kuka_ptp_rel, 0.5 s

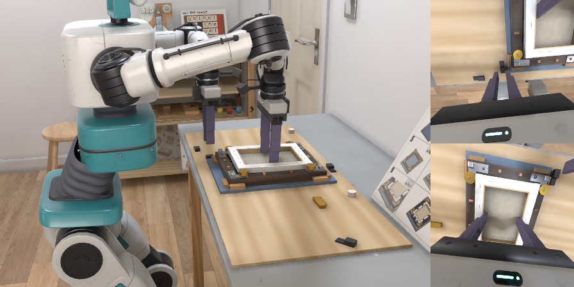R joints 106 17 -115 95 -73 68 73, 444 -42 841, -3 4 -100, 5 100 4, 83. L joints 87 36 -89 130 -92 91 95, 306 106 854, -1 0 -100, 1 -100 0, 21. Torso joints 296. Base. Camera 18 -1316 1350, 20 92 -33, 98 -22 -3

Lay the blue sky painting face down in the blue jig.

R: PTP_REL {A1 -0.24, A2 -1.85, A3 -1.08, A4 -0.05, A5 -1.64, A6 -0.25, A7 2.09}
R: GRIP(85.4)
